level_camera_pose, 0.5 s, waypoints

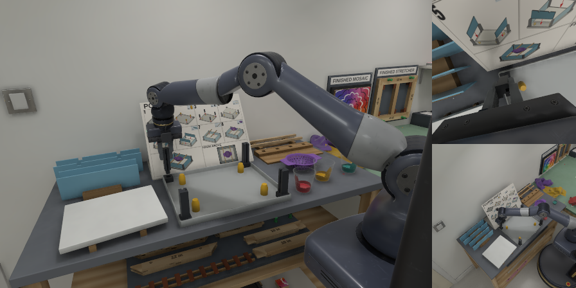R -188 338 844, -7 98 20, 94 0 34, 22. Base. Camera 443, -1 34 94, 100 4 0
R453585461493598520594500534022 B500500500

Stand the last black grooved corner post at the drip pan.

R453589461493598520594500534002
